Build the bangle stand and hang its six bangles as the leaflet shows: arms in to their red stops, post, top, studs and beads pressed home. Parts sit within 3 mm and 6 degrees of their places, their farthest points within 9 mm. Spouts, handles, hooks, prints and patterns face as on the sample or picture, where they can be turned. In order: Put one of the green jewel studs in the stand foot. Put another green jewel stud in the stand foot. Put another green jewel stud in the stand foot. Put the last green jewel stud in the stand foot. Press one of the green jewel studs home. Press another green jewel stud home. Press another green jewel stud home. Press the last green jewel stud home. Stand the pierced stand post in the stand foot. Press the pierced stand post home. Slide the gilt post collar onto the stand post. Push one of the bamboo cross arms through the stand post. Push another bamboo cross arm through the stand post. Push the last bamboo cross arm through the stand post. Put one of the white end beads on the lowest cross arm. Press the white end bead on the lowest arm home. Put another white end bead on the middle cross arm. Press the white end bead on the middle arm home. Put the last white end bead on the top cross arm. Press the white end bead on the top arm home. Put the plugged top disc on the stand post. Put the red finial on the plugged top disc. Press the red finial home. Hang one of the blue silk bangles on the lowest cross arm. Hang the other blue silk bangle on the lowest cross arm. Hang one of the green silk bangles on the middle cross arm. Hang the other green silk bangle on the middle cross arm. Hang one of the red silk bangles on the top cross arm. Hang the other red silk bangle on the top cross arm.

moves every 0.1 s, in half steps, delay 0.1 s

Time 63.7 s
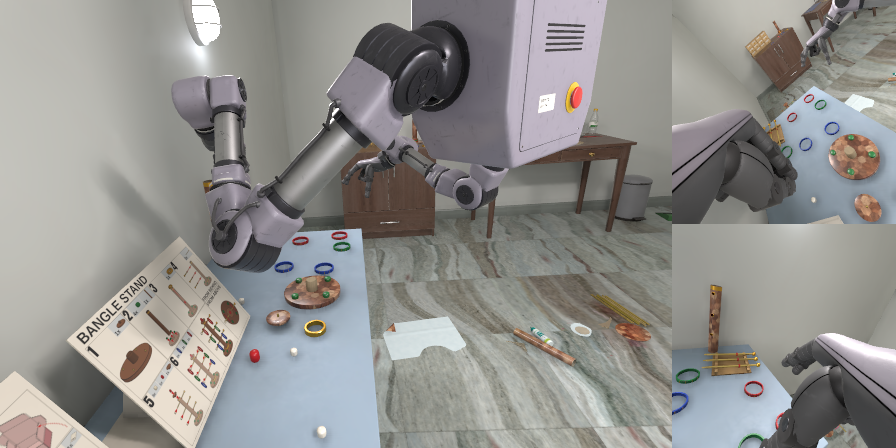C521 R498595574453588489435474571096t515488623i526605624m505606625r489540566l473538560e580580497 L432555461500600500495500400000t513461624i521452625m505451625r488459561l473461555e458562385

Li500497500 B556503578
Li500497500 B557503579
Li500497500 B557503580
Li500497500 B555503577
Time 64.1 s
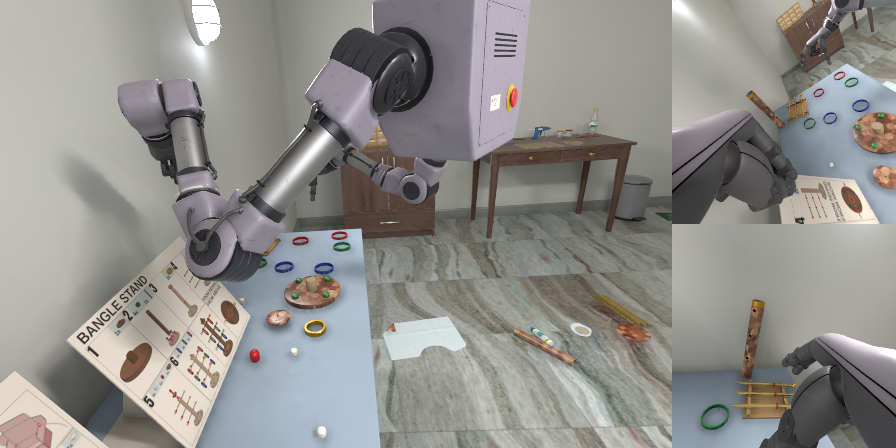C521 R445595570457588479420474554096t515488623i526605624m505606625r489540566l473538560e544579514 L408555444500600500518500402000t513461624i520452625m505451625r488459561l473461555e451562376

Li500497500 B553502574
Li500496500 B549502569
Li500496500 B545502563
Li500497500 B539501554
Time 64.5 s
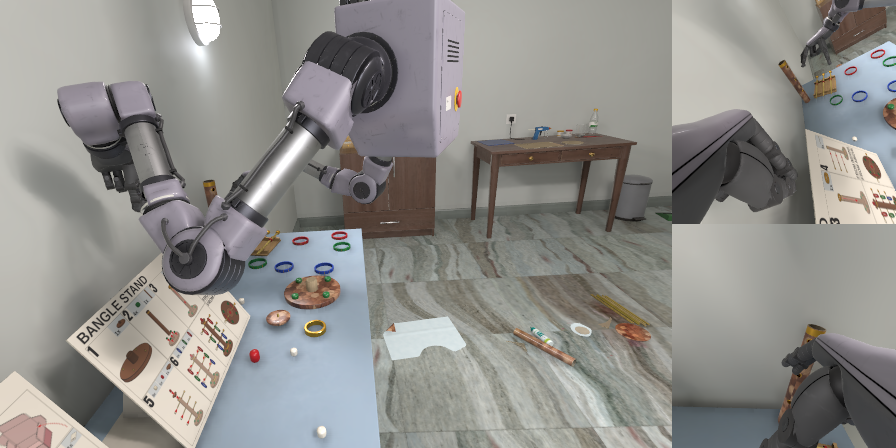C521 R401595556463588470410474536096t515488623i526605624m505606625r489540566l473538560e509579522 L391555425500600500539500408000t513461624i520452625m505451625r488459561l473461555e448562368

Li500497500 B532501545
Li500497500 B525501536
Li500497500 B517500524
Li500497500 B509500513
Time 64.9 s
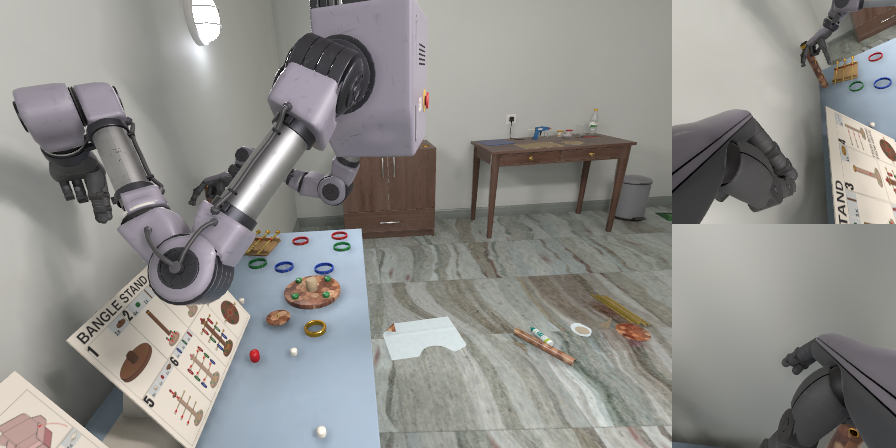C521 R379595544466588466407474526096t515488623i526605624m505606625r489540566l473538560e490579523 L384555413500600500549500413000t513461624i520452625m505451625r488459561l473461555e446562363

Li500497500
Li500497500
Li500497500
Li500497500
